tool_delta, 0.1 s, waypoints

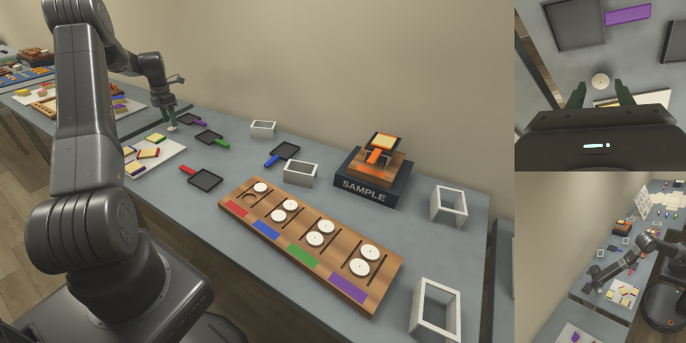R -380 463 933, 1 100 0, 72 0 -69, 54. Base. Camera 512, -3 62 78, 100 5 0

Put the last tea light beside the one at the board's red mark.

R500500500501499499500 B500500500
